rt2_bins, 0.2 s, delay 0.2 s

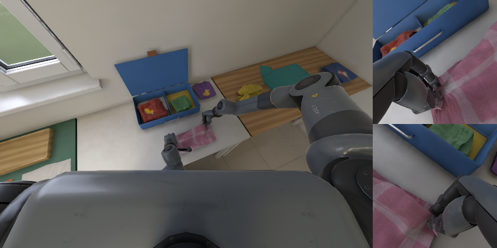R 488 -131 35, -40 4 -92, 81 49 -33, 0, tips 16 40 124, 24 49 125, 6 47 125, -13 48 121. L 362 72 33, 8 -8 -99, -94 -32 -5, 0, tips 18 -44 121, 25 -58 123, 6 -52 126, -13 -50 121. Base. Head 0 63. Camera 113 0 779, 45 0 -89, 0 -100 0

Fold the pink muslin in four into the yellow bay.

0 119 124 140 131 124 126 255 128 128 128 128 128 128 128 128 128 128 128 128 120 125 139 128 130 127 255 128 128 128 128 128 128 128 128 128 128 128 128 128 128 128 128 128
